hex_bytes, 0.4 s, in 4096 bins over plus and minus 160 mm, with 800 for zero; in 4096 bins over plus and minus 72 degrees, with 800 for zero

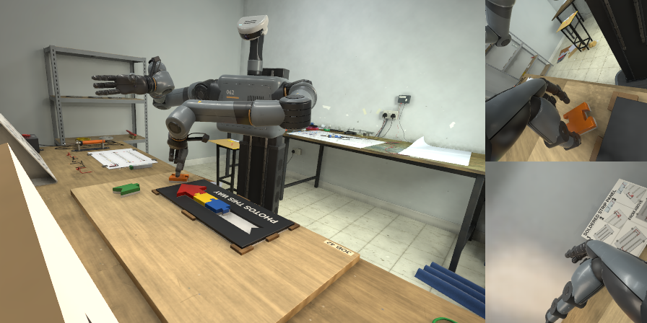R -413 -5 900, 3 2 -100, -99 13 -2, 96, tips 17 -13 122, 29 106 124, 6 107 125, -18 107 121. L -219 297 949, -14 99 0, 18 3 -98, 40, tips 17 -7 124, 27 -84 125, 6 -44 75, -13 -40 66. Base. Camera 1209, 2 26 97, 100 -6 0

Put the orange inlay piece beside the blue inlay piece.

8008008008008008000008008008008008008008008008008008008008228098DC800800800A2C8027E28007FD837800800800800800800800800800800
